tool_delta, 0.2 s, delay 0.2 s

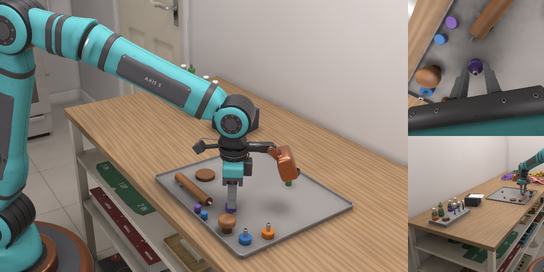R 70 646 965, 0 100 0, 7 0 100, 28. Base. Camera 680, 0 44 90, 100 0 0

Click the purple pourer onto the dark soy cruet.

R500500502500500500472 B500500500
